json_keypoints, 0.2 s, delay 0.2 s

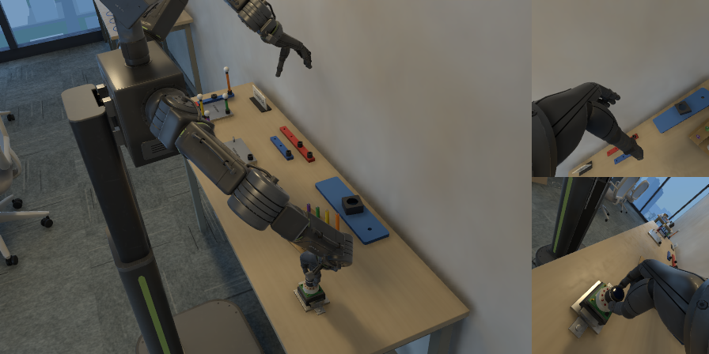R 295 -404 75, -1 1 -100, -12 99 1, 12, tips 13 23 104, 13 56 106, 5 38 58, -8 35 52, -18 34 47. L 474 -16 482, 0 0 -100, -100 0 0, 81, tips 13 10 103, 18 -89 104, 3 -90 105, -11 -90 102, -24 -88 86. Base. Camera -116 -1227 1079, 29 76 -58, 90 -42 -9
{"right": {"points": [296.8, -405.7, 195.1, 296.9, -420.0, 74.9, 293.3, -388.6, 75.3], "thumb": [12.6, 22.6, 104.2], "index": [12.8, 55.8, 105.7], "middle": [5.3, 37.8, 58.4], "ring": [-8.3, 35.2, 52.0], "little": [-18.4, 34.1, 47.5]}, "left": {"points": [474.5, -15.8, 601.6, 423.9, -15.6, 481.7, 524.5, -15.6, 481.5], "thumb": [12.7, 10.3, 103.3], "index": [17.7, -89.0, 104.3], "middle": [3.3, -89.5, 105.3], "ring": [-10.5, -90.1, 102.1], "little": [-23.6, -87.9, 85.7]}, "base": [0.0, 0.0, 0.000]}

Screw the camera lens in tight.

{"right": {"points": [296.6, -405.6, 195.1, 297.0, -422.3, 74.9, 292.8, -386.3, 75.3], "thumb": [1.4, 20.3, 104.2], "index": [24.0, 56.9, 105.6], "middle": [5.3, 37.7, 58.5], "little": [-18.2, 34.1, 47.6]}, "left": {"points": [474.5, -15.6, 601.6, 424.0, -15.6, 481.7, 524.6, -15.5, 481.5]}, "base": [0.0, 0.1, 0.000]}
